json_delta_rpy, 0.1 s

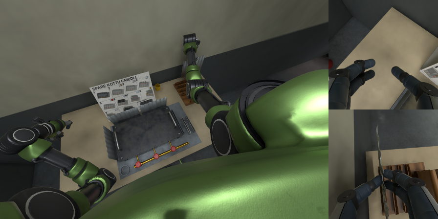R 735 -563 246, -11 -50 -86, -99 4 11, 0, tips 0 -8 144, 12 7 146, -12 6 146. L 482 415 257, 32 30 -90, 57 -82 -7, 30, tips 0 24 145, 12 -23 147, -12 -22 147. Base. Camera 95 -22 845, 44 -19 -88, -39 -92 0

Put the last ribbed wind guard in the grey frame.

{"base": {"forward": 0.0, "left": -24.2, "turn_left": 0.0}}
